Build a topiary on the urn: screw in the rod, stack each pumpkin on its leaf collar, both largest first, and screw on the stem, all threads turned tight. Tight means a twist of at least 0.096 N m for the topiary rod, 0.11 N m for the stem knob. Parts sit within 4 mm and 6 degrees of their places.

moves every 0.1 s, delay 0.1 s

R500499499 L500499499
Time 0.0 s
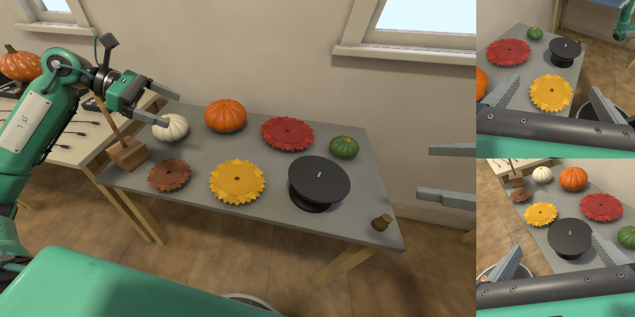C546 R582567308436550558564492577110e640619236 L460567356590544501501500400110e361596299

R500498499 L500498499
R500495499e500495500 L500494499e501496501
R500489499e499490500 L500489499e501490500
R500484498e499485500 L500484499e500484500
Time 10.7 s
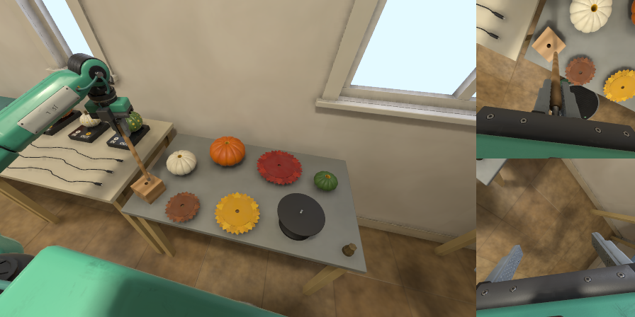C546 R656628291529593523571463560110e648599189 L405607379500600500600500507015e357578303

L550494477500493499500e508497513
R500499499 L551494476500493499500e511496517
L552493476500493500500e513494520
L551494476500493500500e516494522
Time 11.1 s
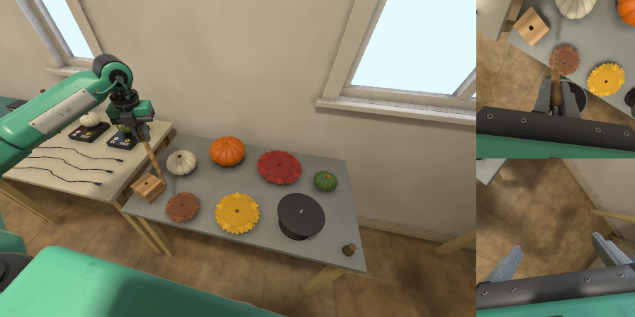C546 R656628291529593523571463560110e648599189 L426605370500600500599500517015e360576308

L552494476500493499500e517493523
L551494477500493499500e521491526
L550494477500493499500e523489527
L550493477500493500500e525488528
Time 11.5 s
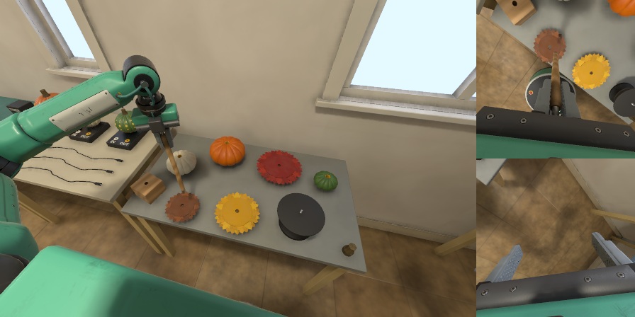C546 R656628291529593523571463560110e648599189 L447603360500600500596500527015e367573317

L551493476500494500500e530485530
L551494477500494499500e532486529
L551494476500493499500e536484529
L550493477500493499500e539487528
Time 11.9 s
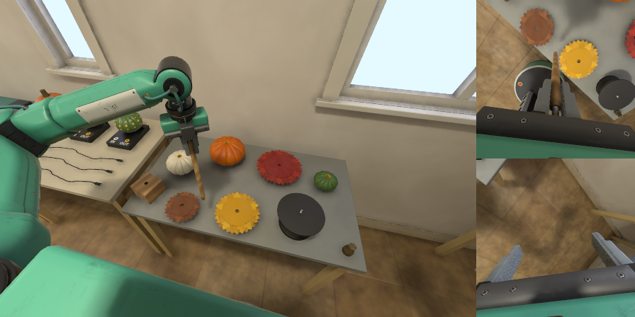C546 R656628291529593523571463560110e647599189 L469600351500600501593500536015e378567329

Re500500501 L551493476500493499500e544483528
Re500501501 L551494476500493500500e546481526
L550494477500493500500e548484523
L550494476500493499500
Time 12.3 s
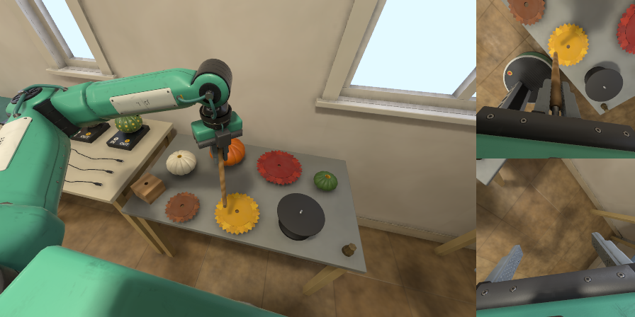C546 R656628291529593523571463560110e647599189 L490598341499600501589500545015e396560341

L549493477500493499500
L549493477500493499500
L550494477500493499500
L550494476500493499500
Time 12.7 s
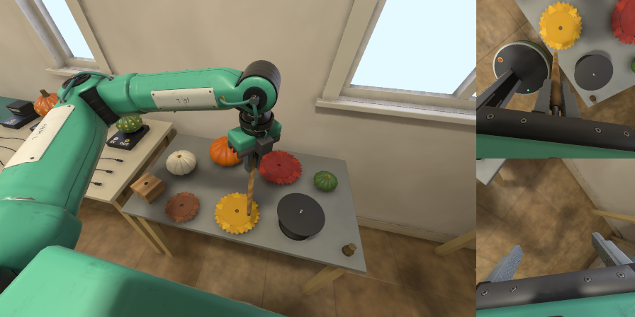C546 R656628291529593523571463560110e647600189 L512596332500600500584500554015e418556348

L549494476500494499500e555489504
L549493476500494500500e553476500
L549493477500493500500e554475496
L548494478500493499500e552483493
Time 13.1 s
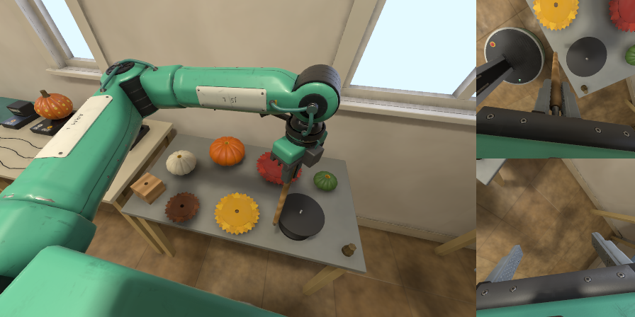C546 R656629291529593523571463560110e647600188 L533594322499600500579500562015e442551350

L547494478500494499500e551491491
L538494482500495499500e542496491
L528496486500496499500
L514498492
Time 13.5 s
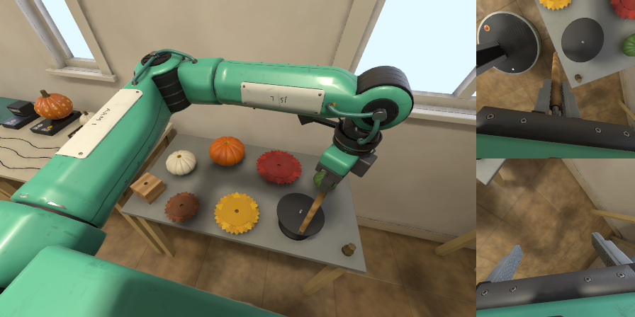C546 R656628291529593523571463560110e646599189 L551592314499600500573500568015e462545347

L503498497
hold
hold
hold
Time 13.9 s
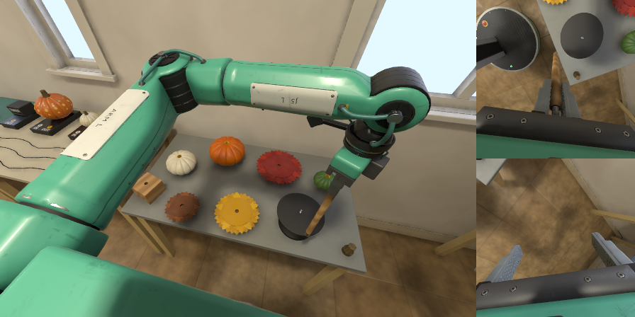C546 R656628291529593523571463560110e647599189 L554591313500600500572500569015e467545346

hold
hold
L497499499
hold
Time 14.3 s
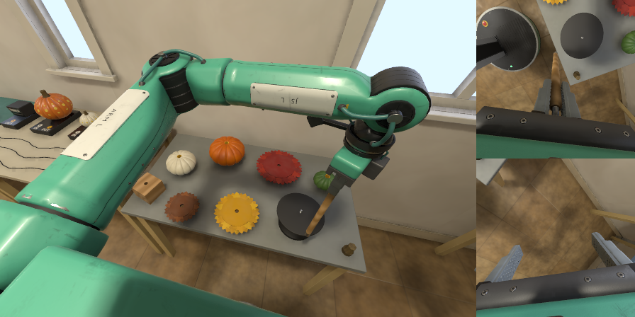C546 R656628291529593523571463560110e647600189 L554591313500600500572500569015e467545346

hold
hold
hold
B507504495
B518512486
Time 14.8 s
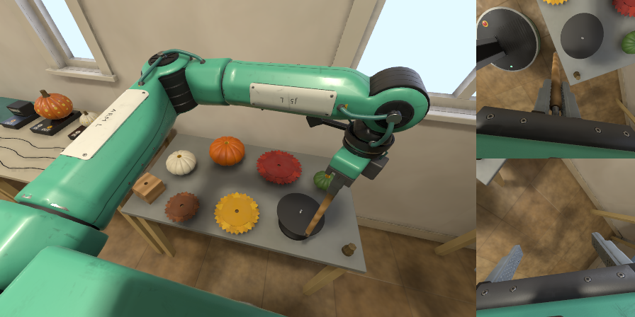C546 R656628291529593523571463560110e647600189 L553591313500600500572500569015e466545346

B531520475
R497499504499500499500 L497501505 B542526468
B549530463
B551532461
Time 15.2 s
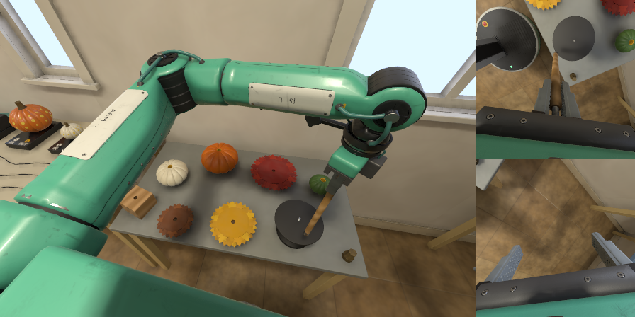C546 R656628292529593523570463561110e649599189 L553591314500600500572500569015e465545344

B551531460
L500498496 B546528464
B538523471
B526517480
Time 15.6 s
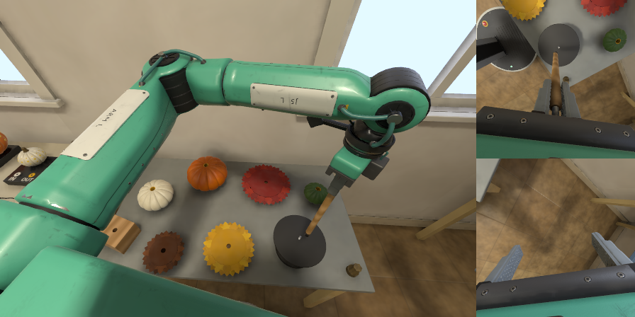C546 R656628291529593522570463561110e648599187 L554592313500600500572500569015e466545343

B514509489
hold
hold
hold
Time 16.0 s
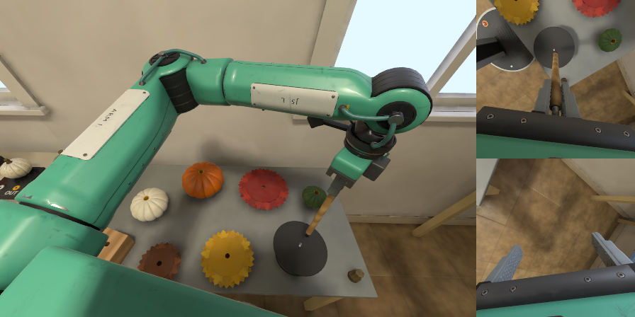C546 R656628290529593523570463560110e647600188 L554591312500600500572500569015e467544345

hold
hold
hold
hold
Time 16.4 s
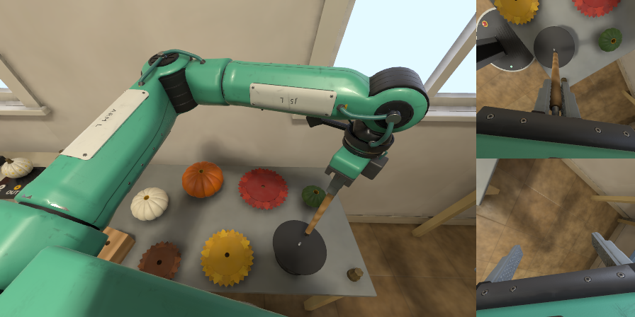C546 R656628291529593523570463561110e647599189 L553592313500600500572500569015e466545346

hold
L498505498
L497512499
L496521499
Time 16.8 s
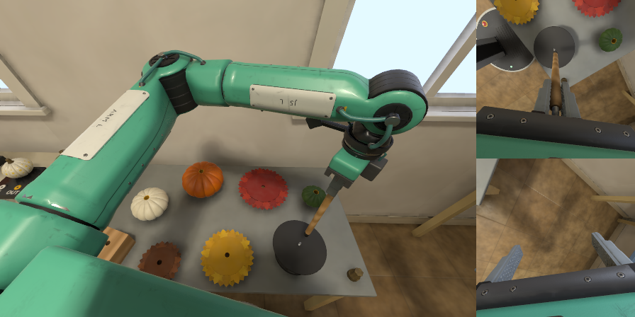C546 R656628291529593523570463561110e647599189 L553593313500600500572500569015e466545346

R499498500 L497525499499500500500
L497525498
L498522498
L498517498
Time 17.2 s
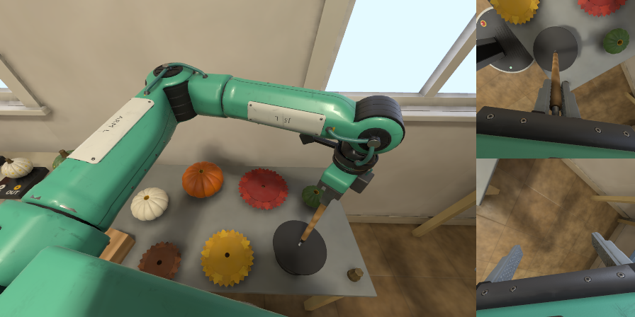C546 R656628291529593523570463561110e647599189 L552603313500600499572501569015e466551347

L498512499
L498508499
L499506499
L499506499
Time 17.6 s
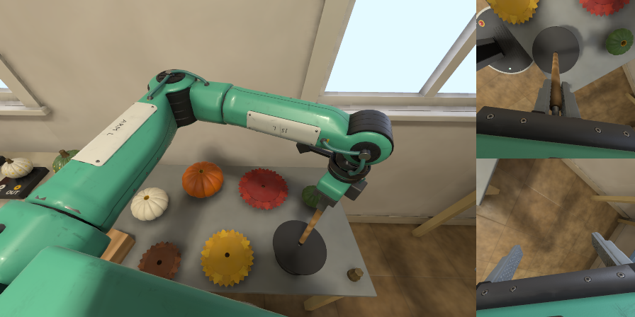C546 R656628291529593523570463561110e647599189 L552609313500600499572500569015e465554347

L500506498
L500505498
L500503498
hold
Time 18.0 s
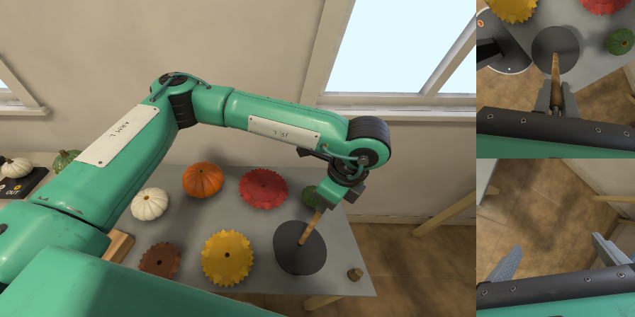C546 R656628291529593523570463561110e647599189 L553611312500600499572501569015e466555347

hold
L499502498500522499500
L499502498500544499500
L499502498500554500500
L499502498500556500500
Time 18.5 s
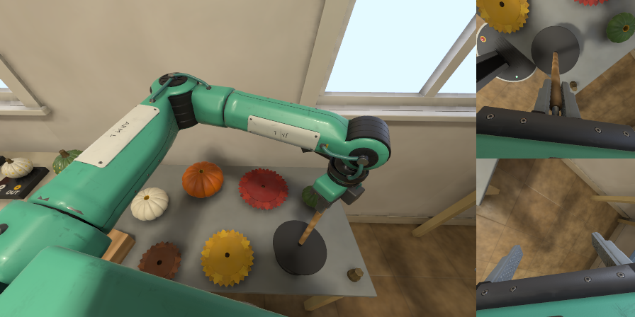C546 R656628291529593523570463561110e647599189 L553611312500600500589500546015e466555347

L499502497500556500500
L499502497500556500500
L498502497500556500500
L498502497499555500500
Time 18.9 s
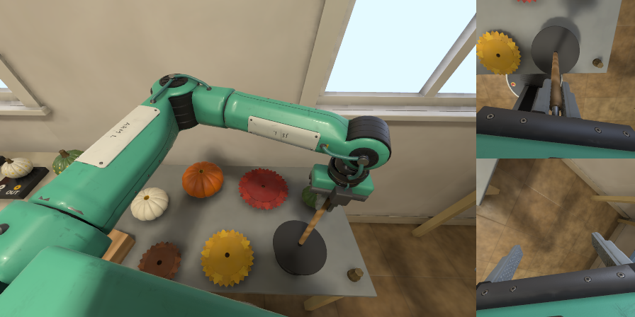C546 R656628291529593523570463561110e647599189 L553611312500600500595500468015e466556347

L498502497499556500500
L498502497500556500500
L498502498500556500500
L498502498500556500500
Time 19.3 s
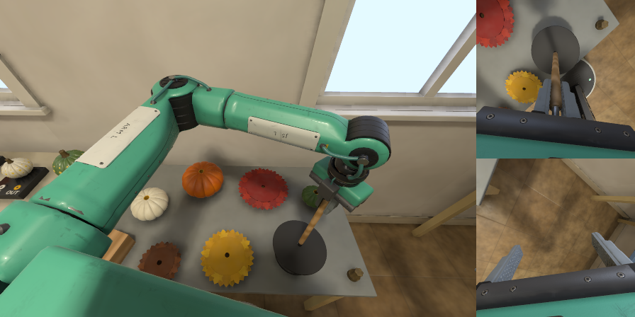C546 R656628291529593523570463561110e647599189 L553611312500600499544499410015e466557347

L497502498500556500500
L497502498500556500500
L497502498500556500500
L497502498500556500500
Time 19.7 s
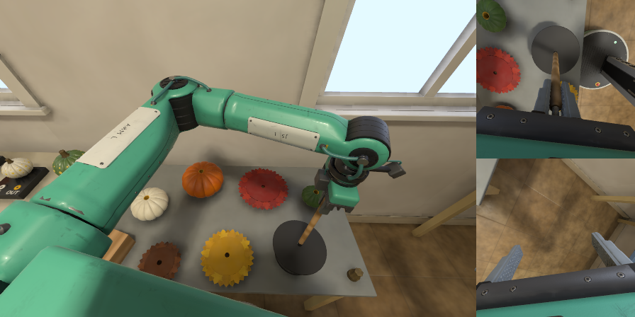C546 R656628291529593523570463561110e647599189 L553611312500600499468499405015e466557347

L497502498500555500500
L497502499500555500500
L498502499500556500500
L498502499500556500500
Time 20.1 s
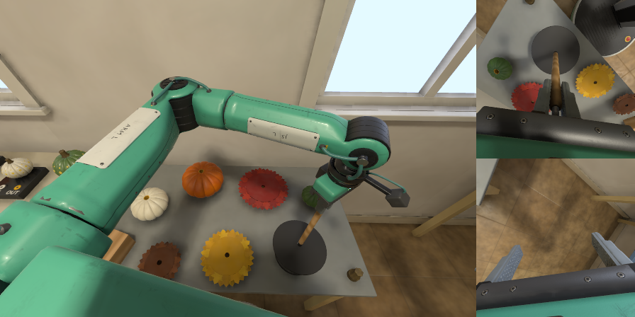C546 R656628291529593523570463561110e647599189 L553611312500600499410500456015e466558347

L498502499500556500500
L498502499500555500500
L498502499500556500500
L498502499500556500500
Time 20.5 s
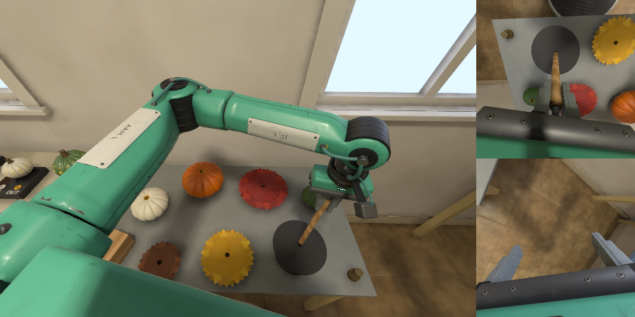C546 R656628291529593523570463561110e647599189 L553611312500600499406500533015e466558347

L498502499500556500500
L498502499500555500500
L499502499500556500500
L499502499500552500510
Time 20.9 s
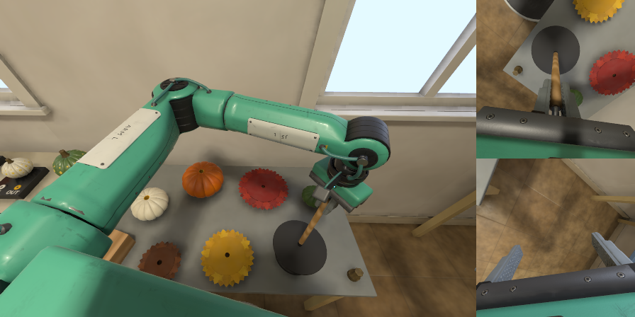C546 R656628291529593523570463561110e647599189 L553611312500600499458501591015e466558347

L499502499500533500509
hold
hold
L498498499
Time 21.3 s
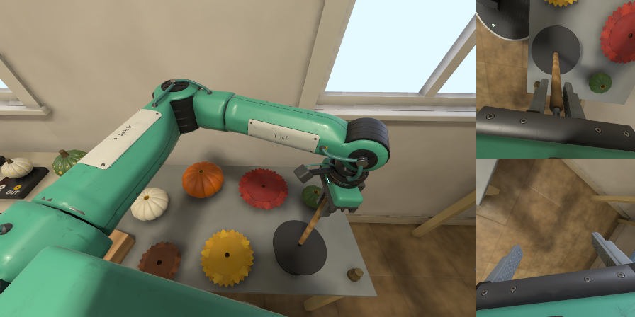C546 R656628291529593523570463561110e647599189 L553612312500600499506501600024e466559347

L498495499
L498493499
L498492499
L499492500
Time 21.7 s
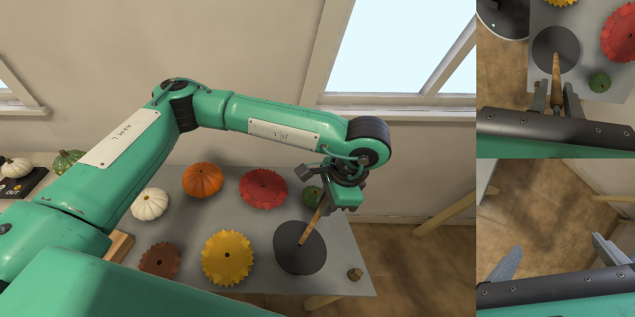C546 R656628291529593523570463561110e647599189 L553611312500600499506501600024e466558347

L499494500
L499497499
hold
hold
L499499499500478500500
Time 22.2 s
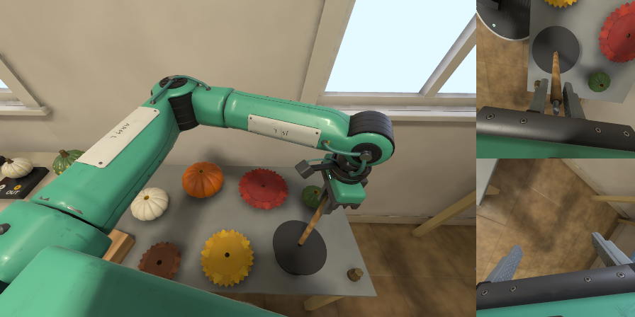C546 R656628291529593523570463561110e647599189 L553609312500600499506501600024e466557347

L499499499500455500500
L499499499501444500500
L498499499501444500500
L498499499500444500500
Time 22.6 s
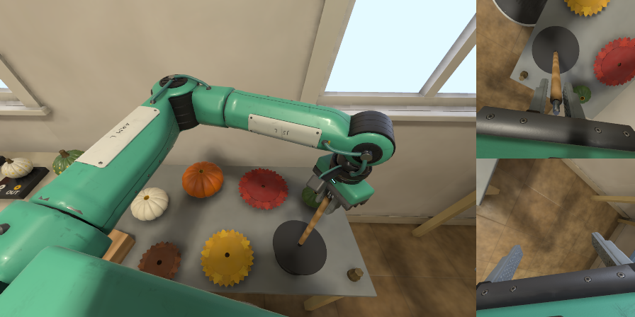C546 R656628291529593523570463561110e647599189 L553609312499600499456500590024e466556347

L499499500500443499500
L499499500500443499500
L499499499500443500500
L498499499500443500500
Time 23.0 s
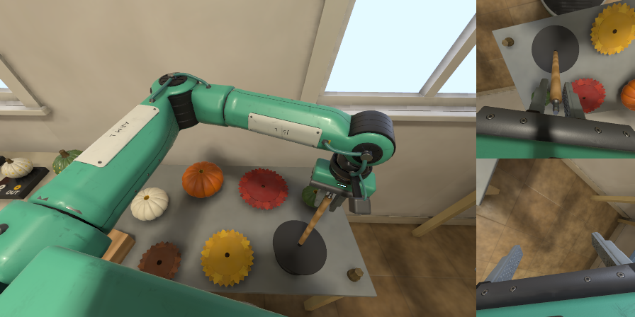C546 R656628291529593523570463561110e647599189 L553608312500600499405500530024e466555347

L499499499500443500500
L499499499500444500500
L499499499500443500500
L499499499500443499500
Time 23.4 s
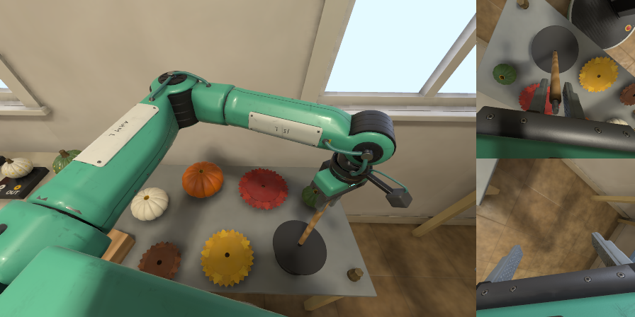C546 R656628291529593523570463561110e647599189 L553608312499600499413499450024e466554347

L498499499500443499500
L498499499500443500500
L499499499500444500500
L500499499500444500500
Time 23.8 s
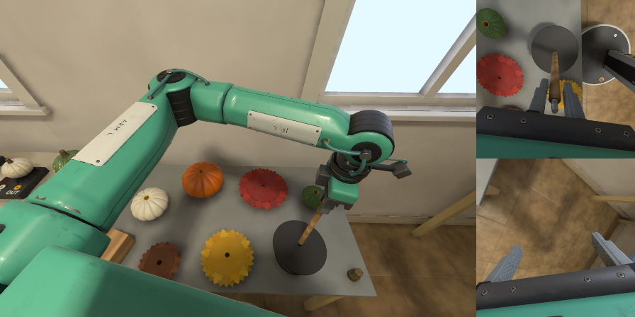C546 R656628291529593523570463561110e647599189 L553608312500600499477499403024e466553347

L499498499500443500500
L498498500500442500500
L498499500500444500500
L499499499500444500500
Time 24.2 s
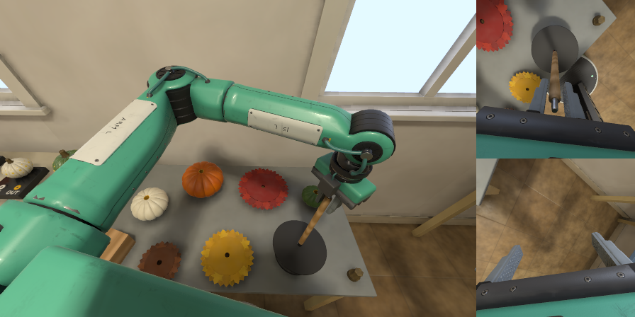C546 R656628291529593523570463561110e647599189 L553608312500600499555499417024e466552347

L499499499500447500500
L499499499500466500500
L499499499500486500500
hold
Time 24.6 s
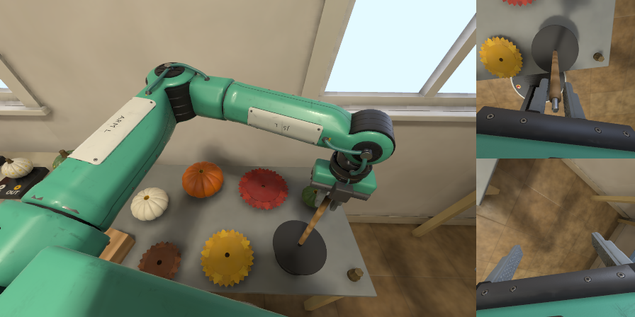C546 R656628291529593523570463561110e647599189 L553608312500600499596499471024e466550347

L498499499501500500488
hold
hold
L499499499500501500495
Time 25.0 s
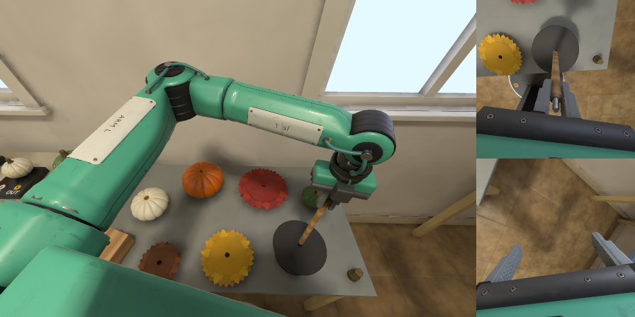C546 R656628291529593523570463561110e647599189 L553608312500600499596500473015e466550347

L499499499500504500500
L499500499500523500500
L499500499500543500500
L499500499500554500500
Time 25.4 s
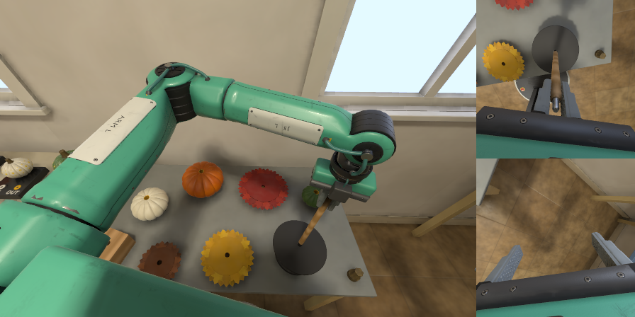C546 R656628291529593523570463561110e647599189 L553608312500600499588500453015e466550347

L499500499500557500500
L499500499500557500500
L499500499500557500500
L499500499500557500500
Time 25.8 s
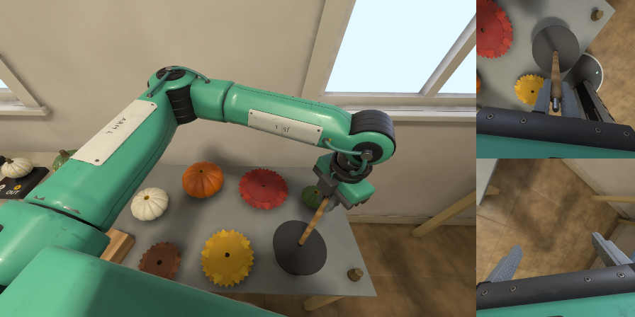C546 R656628291529593523570463561110e647599189 L553608312500600499527499404015e466552347

L499500499500557500500
L499500499500557500500
L499500498500557500500
L499500498500556500500
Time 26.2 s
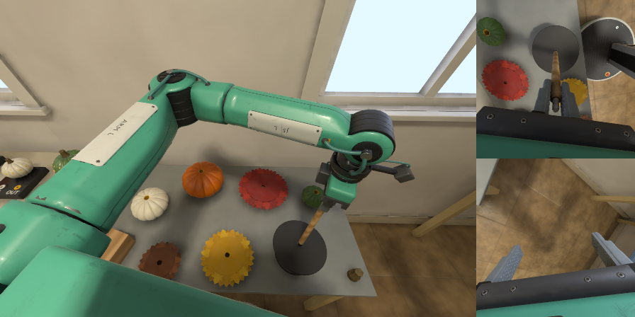C546 R656628291529593523570463561110e647599189 L553608312500600499448499415015e466554347

L499500498500556500500
L499500498500557500500
L499500498500557500500
L499500498500557500500
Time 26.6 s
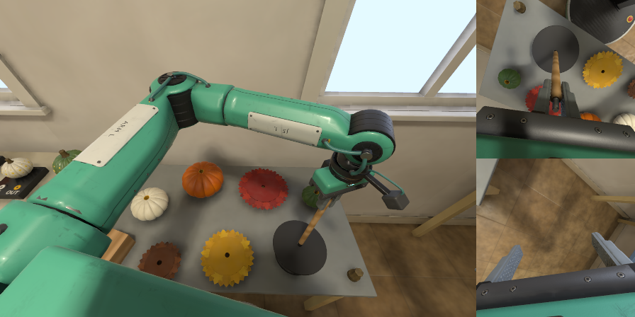C546 R656628291529593523570463561110e647599189 L553608312500600499402500480015e466555347

L499500498500556500500
L499500498500556500500
L499500498500556500500
L499500498500557500500
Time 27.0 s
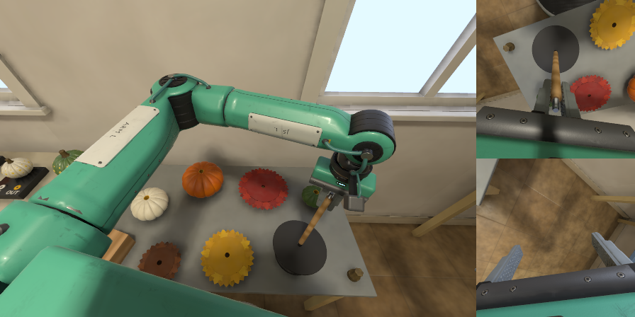C546 R656628291529593523570463561110e647599189 L553608312500600499418500557015e466556347

L499500498500557500500
L498500498500556500500
L498500499500553500510
L498500499500535500509
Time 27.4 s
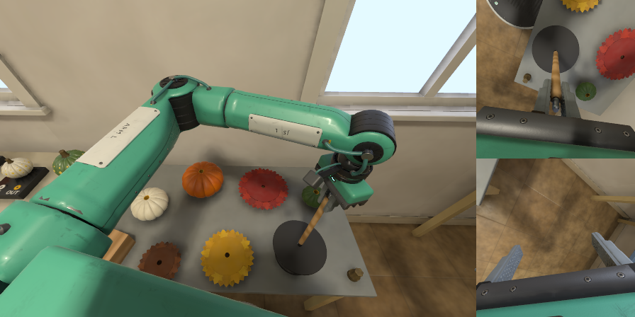C546 R656628291529593523570463561110e647599189 L553608312500600499485501599015e466557347

hold
L499499499
hold
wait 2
L498499499500478500500
